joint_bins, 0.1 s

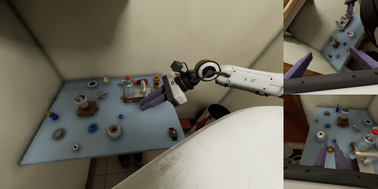R joints -19 78 11 135 -80 47 -28, 372 -181 131, 33 69 -64, 88 -47 -5, 24. L joints -9 39 100 141 -43 110 -43, 205 315 331, 70 -60 -38, -68 -42 -60, 128. Torso joints 351. Base. Head -30 48. Camera 139 -39 498, 58 -33 -74, -50 -87 0

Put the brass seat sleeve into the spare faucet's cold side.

118 116 147 124 129 142 124 26 128 128 128 128 128 128 128 255 128 128 128 128 128 128
